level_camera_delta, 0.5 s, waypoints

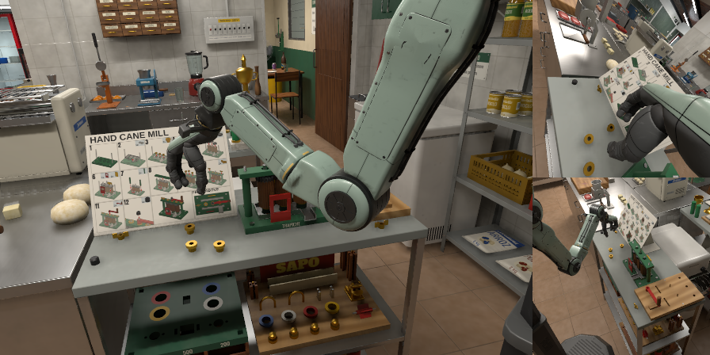R -206 352 811, 1 100 0, -77 0 64, 54, tips 20 20 149, 30 92 150, 9 93 150, -13 48 79. Camera 515, -2 39 92, 100 5 0

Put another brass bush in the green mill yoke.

R483589489499495501501t500500500i500500500m500500500r500500500
